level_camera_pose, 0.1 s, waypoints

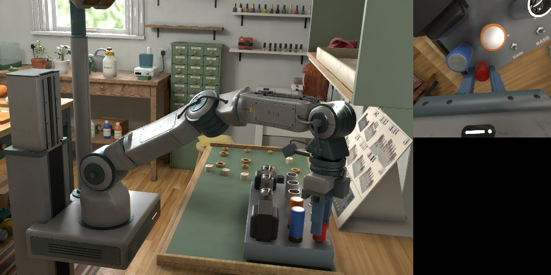R 248 410 798, 1 100 0, 61 -1 79, 26. Base. Camera 496, 1 28 96, 100 -4 0
R562602449501600500561499579026 B500500500

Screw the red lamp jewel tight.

R562603449501600500564500576024
